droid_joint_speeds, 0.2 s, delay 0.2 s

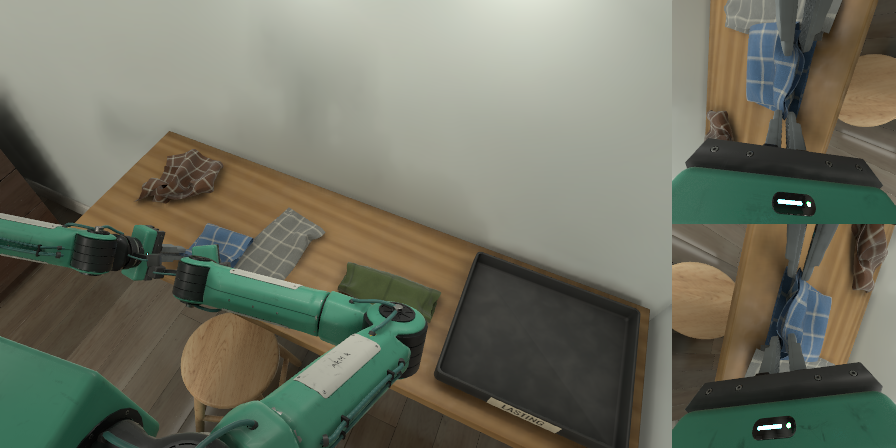R joints 57 23 -94 111 -160 72 163, 520 34 27, 56 26 -79, 72 32 62, 13. L joints 57 49 -95 121 16 -54 -6, 525 135 28, 60 -30 -74, -76 7 -64, 7. Torso joints 733. Base. Camera 85 -393 927, 57 18 -80, 31 -95 0

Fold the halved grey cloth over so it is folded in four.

[0.02, 0.00, 0.02, -0.01, 0.03, 0.01, -0.02, 0.81, 0.02, -0.01, 0.01, -0.01, 0.04, 0.00, -0.02, 0.82, 0.000, 0.000, 0.000, 0.00]
